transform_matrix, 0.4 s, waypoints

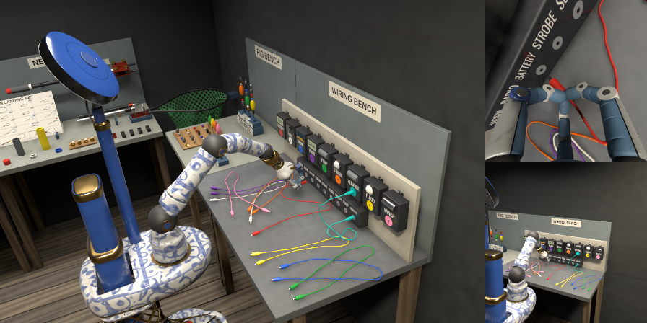R 716 137 864, 59 -13 -80, -81 -10 -58, 1, tips 0 -9 130, 8 1 134, -8 1 134. Base. Camera -45 -1334 1930, 28 83 -49, 92 -37 -10
matrix: 0.002 -0.808 0.589 0.716 -0.987 -0.098 -0.131 0.137 0.163 -0.581 -0.798 0.864; gripper: 0.001; thumb: 0.000 -0.009 0.130; index: 0.008 0.001 0.134; middle: -0.008 0.001 0.134
base: 0.000 0.000 0.000

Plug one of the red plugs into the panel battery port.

matrix: -0.001 -0.810 0.586 0.722 -0.987 -0.095 -0.133 0.136 0.164 -0.578 -0.799 0.864; gripper: 0.003; thumb: 0.000 0.000 0.124; index: -0.012 -0.007 0.116; middle: 0.012 -0.007 0.116
